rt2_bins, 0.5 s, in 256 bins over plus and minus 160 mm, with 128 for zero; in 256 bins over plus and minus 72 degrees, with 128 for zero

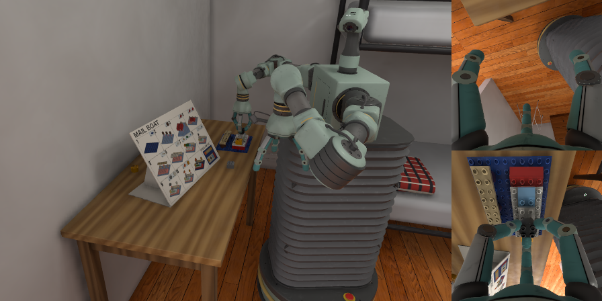R 358 -358 91, 0 0 -100, -72 70 0, 25, tips 0 -18 146, 19 11 146, -19 11 146. L 300 286 258, 0 0 -100, 0 -100 0, 142, tips 0 82 147, 71 -41 147, -71 -41 147. Base. Camera 494 1139 714, -4 -89 -44, -100 3 2

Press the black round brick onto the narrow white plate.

0 129 128 120 127 129 129 236 128 128 128 128 128 128 129 129 128 128 128 128 128 128 128 0 128 128 128 128 128 128 128 128 128 128 128 128
